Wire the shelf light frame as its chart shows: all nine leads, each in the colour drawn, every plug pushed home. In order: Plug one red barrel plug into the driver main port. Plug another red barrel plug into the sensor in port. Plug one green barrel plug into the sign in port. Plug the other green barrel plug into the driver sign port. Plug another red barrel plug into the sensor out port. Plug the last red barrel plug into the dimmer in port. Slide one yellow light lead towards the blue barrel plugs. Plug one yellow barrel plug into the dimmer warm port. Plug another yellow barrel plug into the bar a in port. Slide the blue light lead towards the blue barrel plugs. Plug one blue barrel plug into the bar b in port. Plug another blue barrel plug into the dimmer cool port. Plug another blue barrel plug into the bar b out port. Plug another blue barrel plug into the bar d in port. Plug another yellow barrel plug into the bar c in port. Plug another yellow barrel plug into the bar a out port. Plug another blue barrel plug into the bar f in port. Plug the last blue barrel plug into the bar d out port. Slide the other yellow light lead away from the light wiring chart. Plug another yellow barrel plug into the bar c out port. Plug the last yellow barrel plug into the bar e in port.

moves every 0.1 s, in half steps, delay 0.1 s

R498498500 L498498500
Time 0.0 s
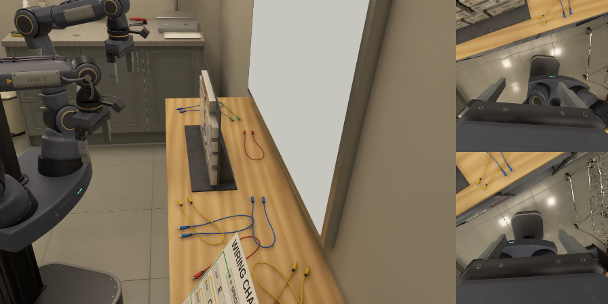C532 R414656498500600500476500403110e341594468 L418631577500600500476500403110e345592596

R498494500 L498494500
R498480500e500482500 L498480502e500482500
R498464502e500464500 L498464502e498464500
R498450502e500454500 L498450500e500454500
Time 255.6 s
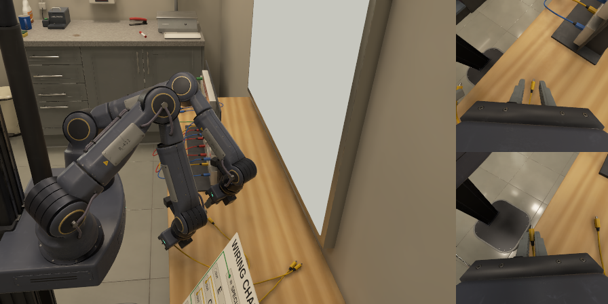C532 R463733489469582548574489566011e459613485 L495723526461583539576505565029e471627546

R482496480 L512516485
R493498493 L502504496502502498500
hold
hold
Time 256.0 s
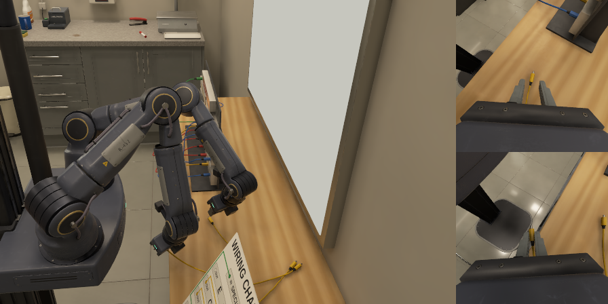C532 R459732483470582549574487566011e461612481 L498728522467582547582500557029e473632538

hold
hold
hold
R498500502
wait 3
L495514508500508500500
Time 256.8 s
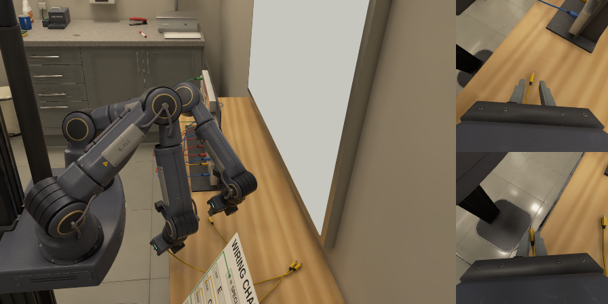C532 R458732484470582549574488566011e461612481 L498728521467582547582500557029e473632538

L490530515500516500500
L486542519500520500500
L486544519500520500500
L488538515500516500500
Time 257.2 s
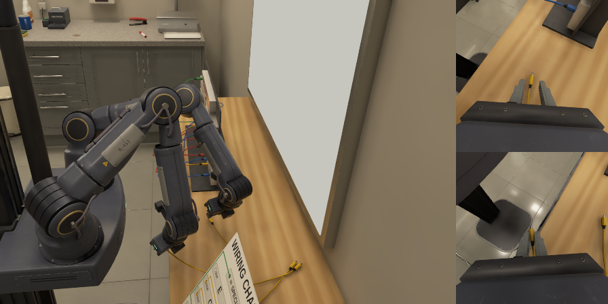C532 R458732484470582549574488566011e461612481 L497733524472582550587500549029e474634539

L491532511500512500500
L495524508
L495518506
L498510504
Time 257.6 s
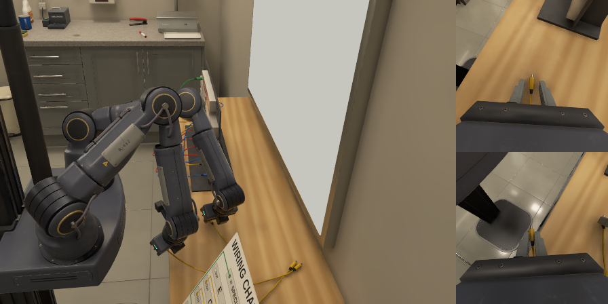C532 R458732484470582549574487566011e461612481 L495741527476582552591500541029e475637539

hold
hold
L498500500500502498470
hold
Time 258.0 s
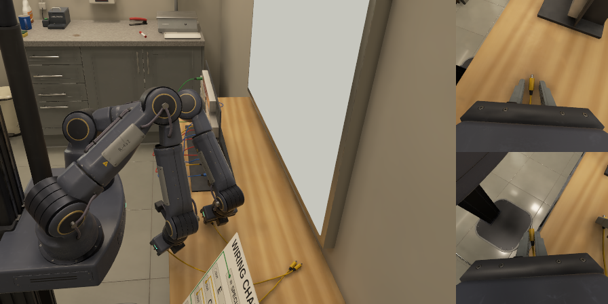C532 R458732484470582549574488566011e461612481 L495742527476582552591500541029e475638539

L498498500500500500500
hold
hold
hold
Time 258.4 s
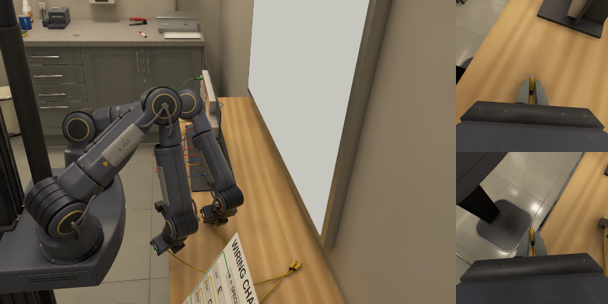C532 R458732484470582549574488566011e461612481 L495742527477582552591500541011e475637539

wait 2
R500486498 L500478500
R500470496 L500454498
R499456494 L499436494
R497448492 L497430490
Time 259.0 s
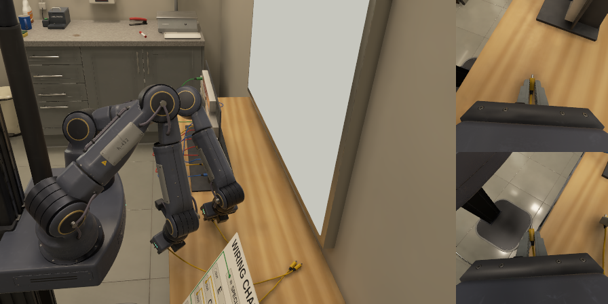C532 R459729483470582549574487566011e459609480 L495738527477582552591500541011e474634540

R497444492e463458490 L500418482
R499444490e463460490 L503408476
R499446492e463462486 L504398466
R499444494502498500500e462462484 L504386464500500500500
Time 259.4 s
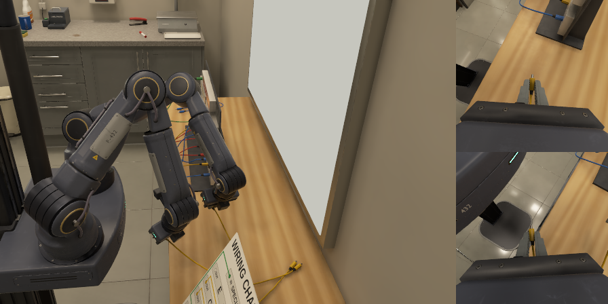C532 R459718481470582549574487566011e452600478 L495721523477582552591500541011e470624540

R496446500 L501382476500506500500
R493444509502500502500 L496380496502512498500
R487448525506500505500 L488392533502524496500
R482450540507498507500 L485400565503536494500
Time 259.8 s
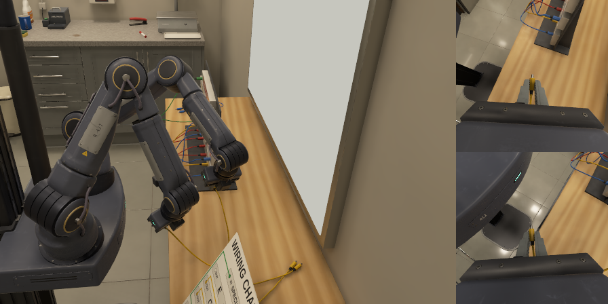C532 R458706481470581550574487566011e442591474 L496696519480582553593499536011e463611540

R475456562509498509500 L481408584503542494500
R469460579513498509500e465488508 L480414590503542494500
R469462587515498512500e468492513 L480416590501542492500
R469462585515498512500e473494509 L480418588501540492500
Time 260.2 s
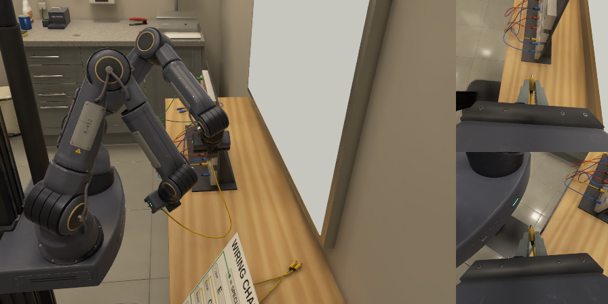C532 R454698491465577554574487566011e433587474 L493679532497582557599495512011e446594554

R467464583515498512500e475496507 L481418586501540494500
R469464583513498511500e477496508 L481416586501542494500
R470468573511498509500e483498508 L481422580501538494500
R475472562511498507500e487500507 L482428573501536494500
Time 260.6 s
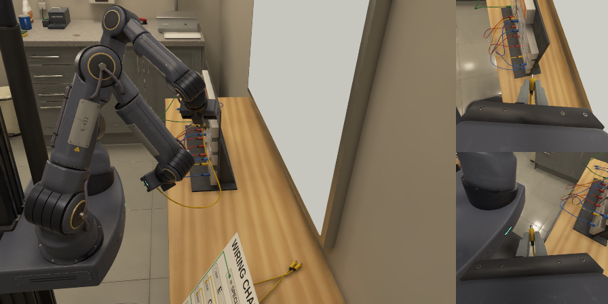C532 R447689512457567561574487566011e427586476 L489659554522581554597489478011e419583567

R484480540509500507500e493502505 L486446553500526496500
R489486525506500505500e498502504 L492462533500516496500
R495492512 L496482516500508498500
R498498502 L498494502
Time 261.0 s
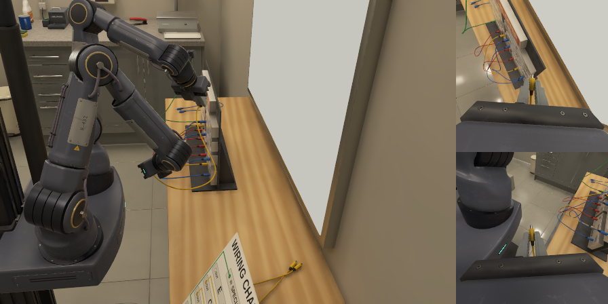C532 R443685522453561564574487566011e425586477 L486647566535580548590486459011e397579569

L498498498
hold
hold
hold
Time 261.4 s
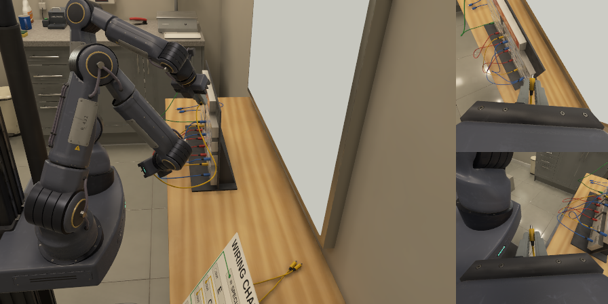C532 R443685523453561564574487566011e425586477 L486647567536580548589486458011e396579568

hold
R496500496 L496498496
hold
hold
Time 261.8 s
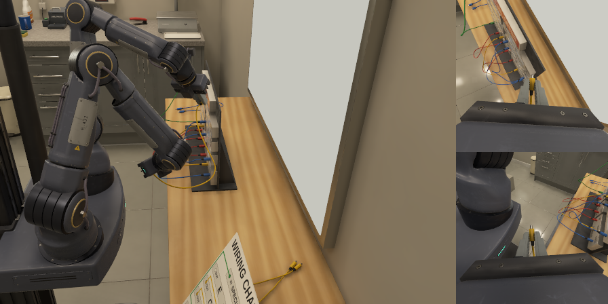C532 R443685522453561564574487566011e425586477 L486647567536580548590486458011e395579568

hold
hold
hold
B500502500
B499507500
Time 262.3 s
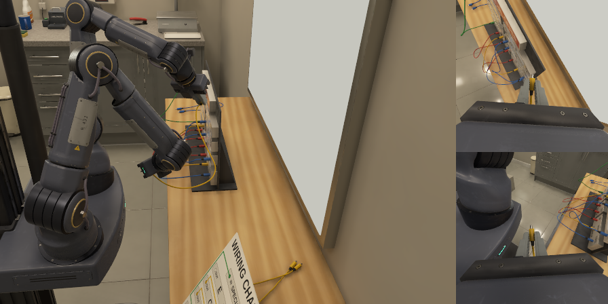C532 R443685522453561564574487566011e425586477 L486647566536580548590486458011e395579568

R498498500 B498515500
R498498502 B497523500
B497531500
B496539500
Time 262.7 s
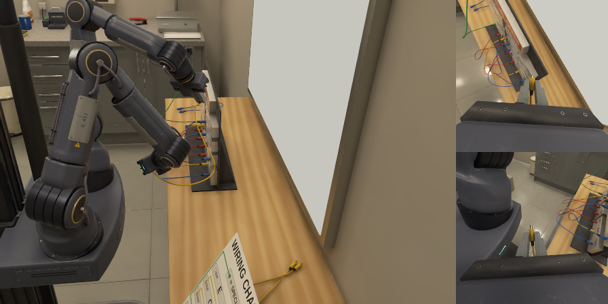C532 R441685527453561564574487566011e424585482 L484646571536580548590486458011e394579574

L498500504 B495545500
B494550501
B494556501
B494561500
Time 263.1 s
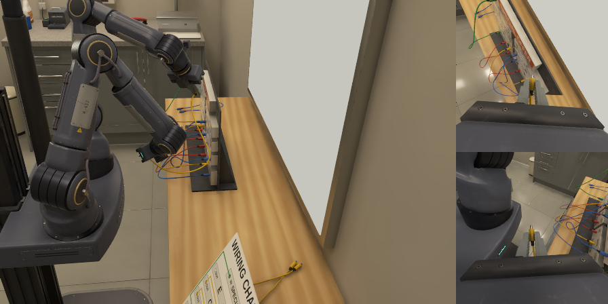C532 R437685546453561564574487566011e419585501 L480647590535580548590486458011e390579592

B493566500
B492568501
B492572500
B492573500
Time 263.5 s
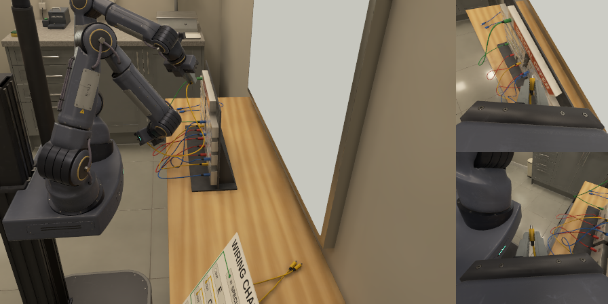C532 R431685573453561564574487566011e413586528 L474647617535580548590486458011e383579619

B492573501
B492573501
B492569500
B492567500
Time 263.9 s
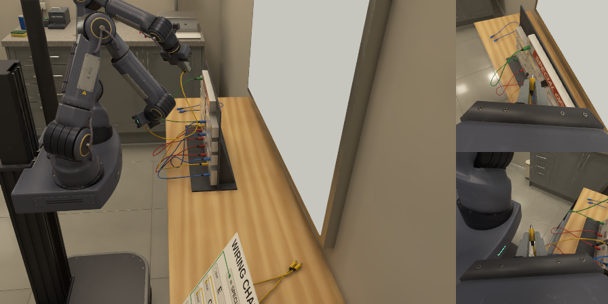C532 R424685604453561564573487567011e406585558 L466647649535580548590485458011e376579650

B493564500
B494559501
B494556500
B494549500
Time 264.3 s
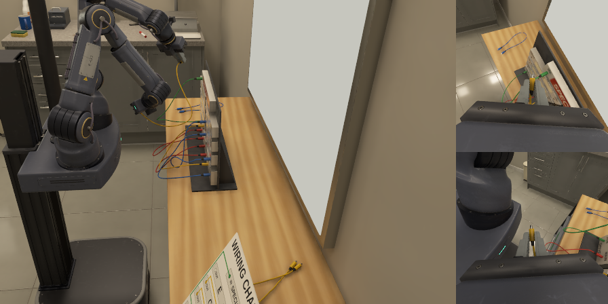C532 R417685631453561564573487567011e400585585 L460647675535580548590486458011e370579677

B495542500
B496535501
B497527500
B498520500
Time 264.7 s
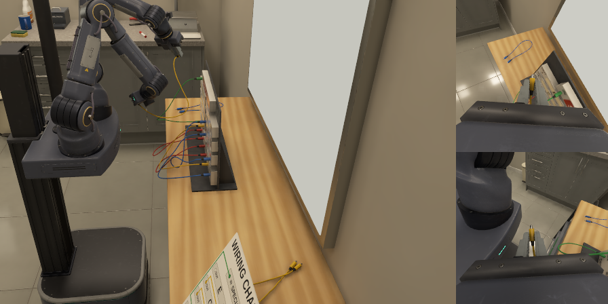C532 R413685649453561564573487567011e395585603 L455647694535580548590485458011e365579695

B499512500
hold
hold
hold
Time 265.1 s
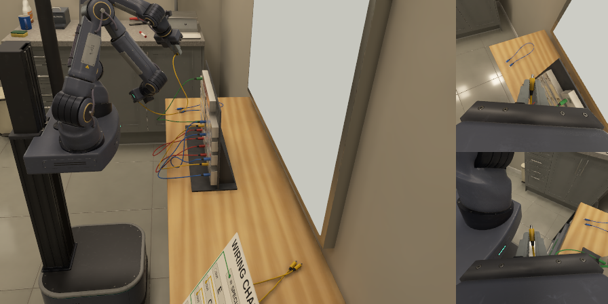C532 R412685655453561564573487567011e394585609 L454647699535580548590485458011e364579701

hold
hold
hold
hold
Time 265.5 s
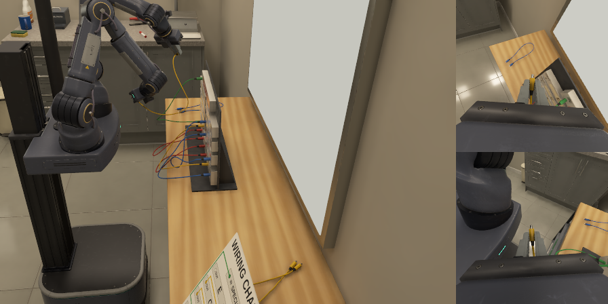C532 R412685655453561564573487567011e394585609 L454647699535580548590486458011e364579700

hold
hold
hold
hold
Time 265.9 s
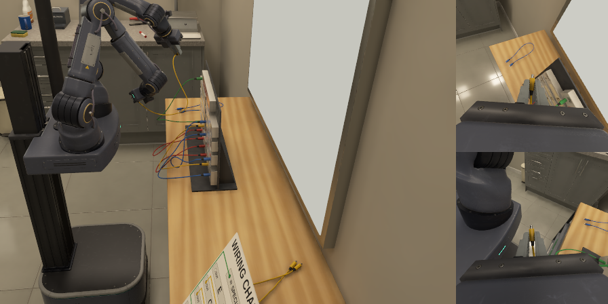C532 R412685654453561564573487567011e394586609 L454647699535580548590486458011e364579700

hold
hold
R519506488502502500500 L498504498500506498500
R543514475506508501500 L498512498500514496500
R570518468506528503500 L500522498498522496500
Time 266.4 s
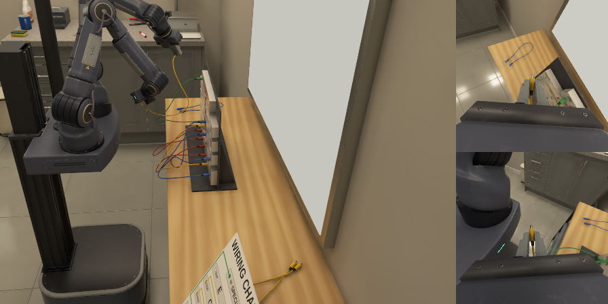C532 R415686653453560565574487566011e396586609 L454647699538580547588485456011e364579700

R588522466502546502500e547514491 L500530496499528494500
R587518474498558502500e525506493 L498540496497536494500
R574512482496564502500e503498494 L498550496497540494500
R561506491494564503500e482490496 L498556498495542491500
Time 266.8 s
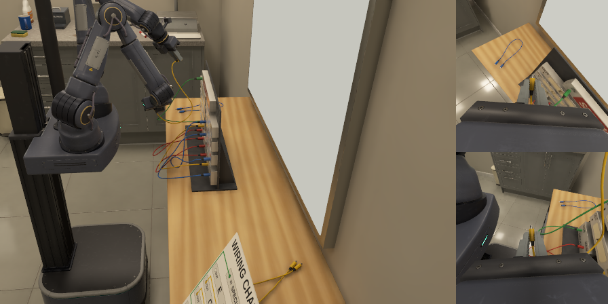C532 R432690647477559578592488537011e405589607 L455655699550579536575481437011e357579699

R557506494491566505500e470490501 L500562498495544493500
R553504498491564505500e463490506 L500566498494542495500
R549504497493562505500e458492511 L500570498492540495500
R540502499495554506500e462494514 L498564498494536495500
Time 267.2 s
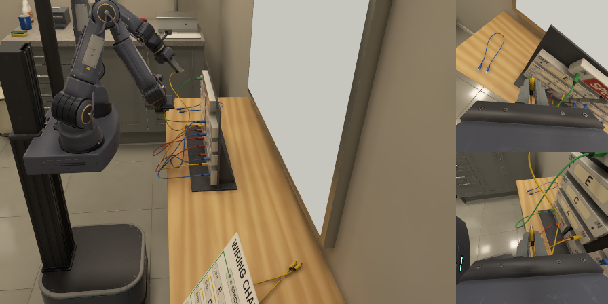C532 R445691647512563577599492491011e400587607 L455669698562577515551475418011e355578698

R530500497495544506500e466496514 L496552500496528498500
R526500499495536506500e470498513 L496546498496524500500
R526502499497536506500e470500517 L498550498496524500500
R528500499497540506500 L498556500496522500500
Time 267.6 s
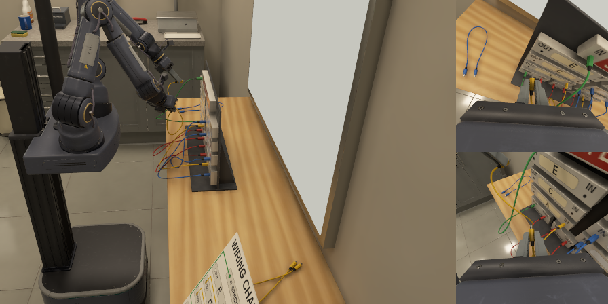C532 R452692647533566567591496460011e393586610 L455681698564576499533471410011e362579701

R528500497497544506500 L498556502496522500500
R528500497497548508500 L496562500498522502500
R532500498497556510500 L496576504498520504500
R528498499499560512500 L504576500500516504500e567542546
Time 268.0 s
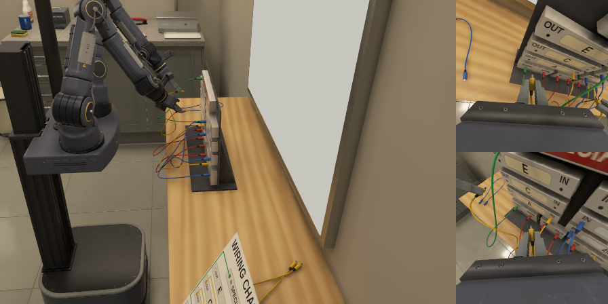C532 R459692647549570552573500431011e387586613 L455695699563577487518469407011e370586714

R522496498500562514500 L516566500500512502500e569540532
R510496499502562518500 L528550499502508502500e567532516
R500496500504562521500 L539538496e564528503
R510504503504552519500 L539526496e555520494
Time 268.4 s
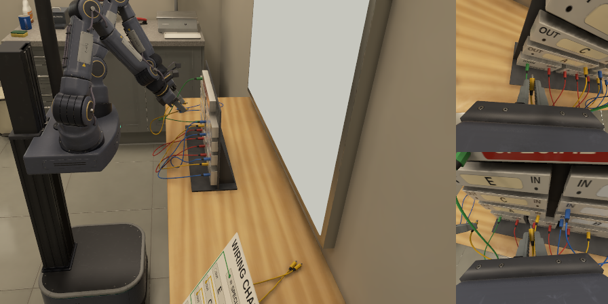C532 R463692647558577527534507406011e382586614 L460708700560578482511469405011e385594721

R534520506502534514500 L531514495e539514492
R547526507501518508500 L525506497e527510495
R544522505 L520506498e518510500
R534512504 L518502500e514510504
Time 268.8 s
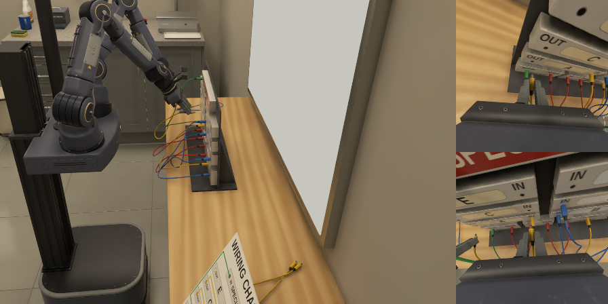C532 R470696649556582515511510401011e391588615 L467712699560578482511470405011e394598720

R528504501 L516500500e509510505
R520500500 L512498499e506506503
R508500499502500500500 Le502504502
hold
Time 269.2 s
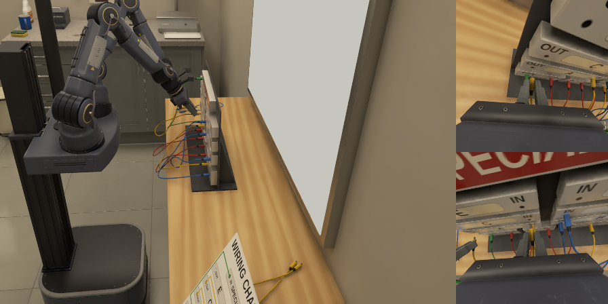C532 R476697650556581515511510401011e397591616 L470712700560578482511470405011e396599721

hold
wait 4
R498498500 L498498500
hold
hold
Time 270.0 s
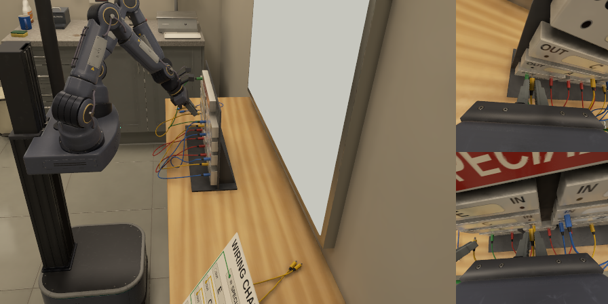C532 R476697650556581515511511401011e397591616 L470712700560578482511470405011e396599721

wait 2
R504500500 L506498499
R510500501 L512498501
R516500502500502500500 L516498502
R516500500 L514498500
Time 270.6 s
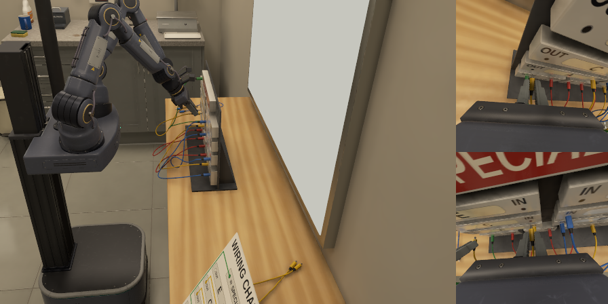C532 R477698650556581515511511401011e398591616 L471712700560578482511470405011e396600722

R514498500 L514498500
R512498499 L512496499
R516496500500500498500 L508498499
R520496498 L508498499
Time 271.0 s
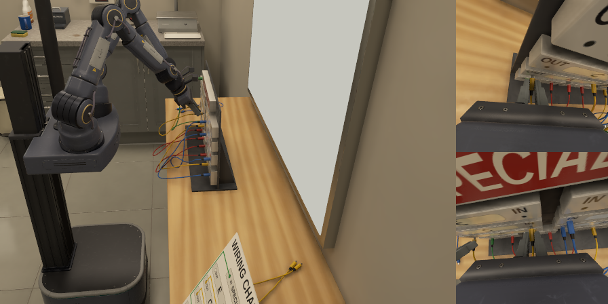C532 R479698651556582515511511401011e401592616 L474712701560578482511470405011e396602723

R524494499
R526494499 L508496499
R520494498 L512496499
L516496500
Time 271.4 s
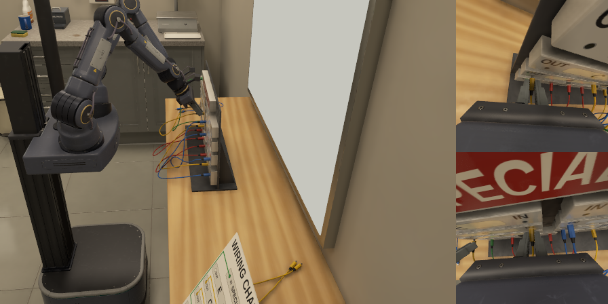C532 R481698651555583515511510401011e404592614 L474712701559578482511470405011e396602724

R514496500 L520494500
R508496499 L522494502
R506498499 L522494502
R504498498 L518494502
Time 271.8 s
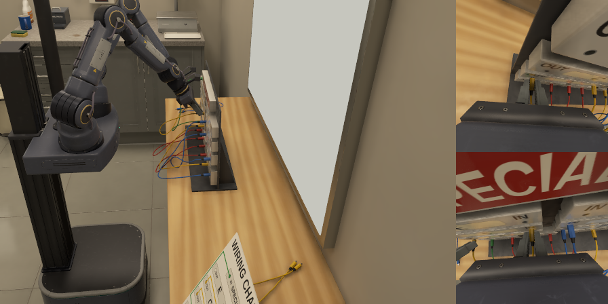C532 R481698651555582515511510401011e403592615 L476712701558579482511470405011e396604725

hold
hold
R502498498 L512494499500500496500
R500498498500500500500 L506496499500500498500
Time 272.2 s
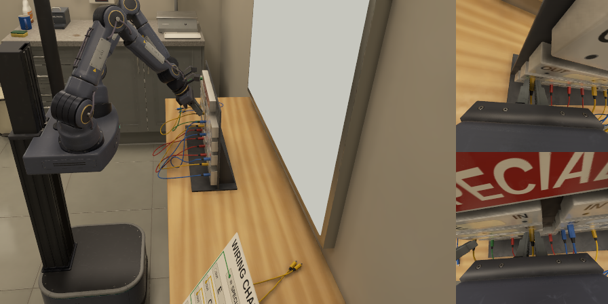C532 R481698651556582515511510401011e403592615 L476712701558579482511470405011e396604726

R498498498 L500496498
R496498496 L496498498
R494498495
hold
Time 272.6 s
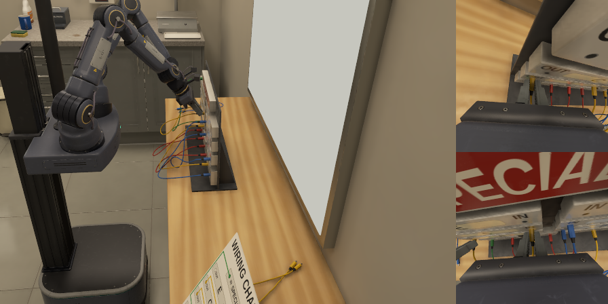C532 R481698651556582515511511401011e402592615 L476712701559579481511470405011e396604725

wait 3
L494496497
hold
hold
R498498496
R502498496
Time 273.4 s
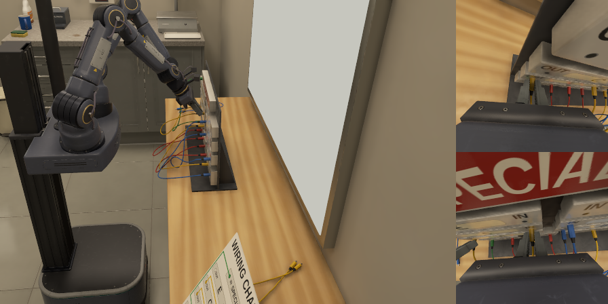C532 R481698651556582515511511401011e402592615 L476712701559579482511470405011e396603725

R506498497
R510498497500500498500
hold
R512498499
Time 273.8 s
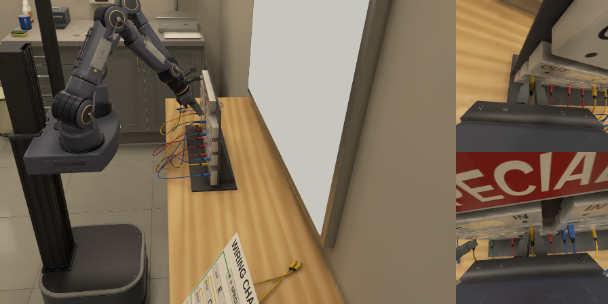C532 R481698651555582515511510401011e403592615 L476712701559579482511470405011e396603725

hold
hold
R508498499
R502498496
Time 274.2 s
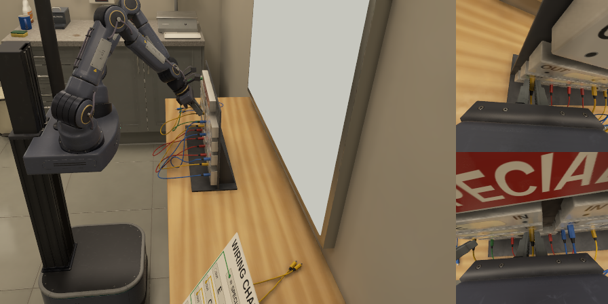C532 R481698651555582515511510401011e403592614 L476712701559579482511470405011e396604725

R498498498500500498500
R494498497500500500500
hold
hold
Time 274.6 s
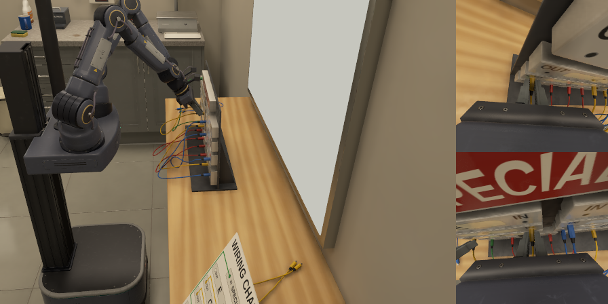C532 R481698651555582515511510401011e403592615 L476712701559579482511470405011e396603725

R494498497500500500519 L494496497500500500519
hold
hold
hold
L496498498
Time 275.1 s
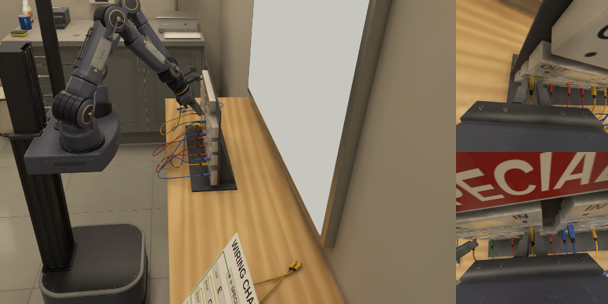C532 R481698651555582515511510401019e402592615 L476712701559579481511470405026e396603725

hold
R492494497 L494496497
R477486493 L484490498
R463476492 L472484499502500500500
